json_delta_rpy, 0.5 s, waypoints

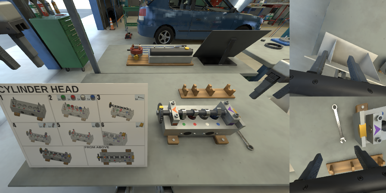R 360 -438 180, -1 1 -100, -3 100 1, 80. L 370 330 298, 0 0 -100, 20 -98 0, 50. Base. Head 0 47. Camera 120 0 430, 68 0 -73, 0 -100 0

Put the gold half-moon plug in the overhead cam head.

{"right": {"position": {"x": 9.9, "y": -11.9, "z": 2.0}, "rotation": {"roll": -0.5, "pitch": -0.3, "yaw": 0.0}}, "left": {"position": {"x": -0.1, "y": 0.2, "z": -0.1}}, "base": {"forward": -0.1, "left": 0.0, "turn_left": 0.0}}
